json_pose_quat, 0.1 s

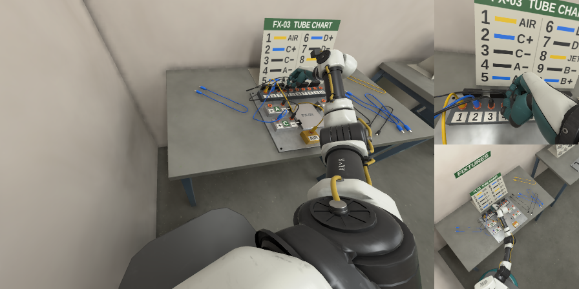R 547 -668 71, 28 38 -88, 82 -58 1, 0, tips 18 39 105, 19 52 107, 6 43 70, -10 40 62, -21 40 56. Base. Head -27 48. Camera 140 -40 487, 46 -30 -83, -45 -89 7
{"arm": {"position": [0.547, -0.668, 0.071], "rotation": [0.106, -0.861, -0.448, -0.217], "gripper": 0.000, "thumb": [0.018, 0.039, 0.105], "index": [0.019, 0.052, 0.107], "middle": [0.006, 0.043, 0.070], "ring": [-0.010, 0.040, 0.062], "little": [-0.021, 0.040, 0.056]}, "base": [0.000, 0.000, 0.000], "head": [-0.469, 0.838]}

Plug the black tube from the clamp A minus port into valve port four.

{"arm": {"position": [0.546, -0.667, 0.059], "rotation": [0.110, -0.862, -0.447, -0.214], "thumb": [0.021, 0.059, 0.092], "index": [0.024, 0.032, 0.092], "middle": [0.006, 0.043, 0.068], "ring": [-0.010, 0.040, 0.060], "little": [-0.020, 0.041, 0.055]}}
